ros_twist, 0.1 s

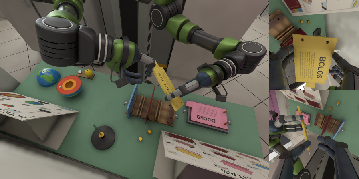R 435 318 325, -36 38 -85, 44 -74 -51, 17, tips 0 -18 145, 12 16 146, -12 17 146. L 408 427 250, 43 -60 -68, 73 -22 65, 98, tips 0 56 145, 12 -59 146, -12 -59 146. Base. Camera 684 419 653, -49 -26 -83, -45 89 -1

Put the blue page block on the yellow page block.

right_twist: {linear: {x: -0.043, y: -0.052, z: -0.114}, angular: {x: -0.30, y: -0.41, z: -0.25}}
right_gripper: {position: 0.018}
right_thumb: {thumb_x: 0.000, thumb_y: 0.000, thumb_z: 0.000}
right_index: {index_x: 0.000, index_y: 0.000, index_z: 0.000}
right_middle: {middle_x: 0.000, middle_y: 0.000, middle_z: 0.000}
left_twist: {linear: {x: -0.083, y: 0.138, z: -0.053}, angular: {x: 0.29, y: 0.42, z: 0.38}}
left_gripper: {position: 0.083}
left_thumb: {thumb_x: 0.000, thumb_y: 0.000, thumb_z: 0.000}
left_index: {index_x: 0.000, index_y: 0.000, index_z: 0.000}
left_middle: {middle_x: 0.000, middle_y: 0.000, middle_z: 0.000}
cmd_vel: {linear: {x: 0.000, y: 0.000}, angular: {z: 0.00}}
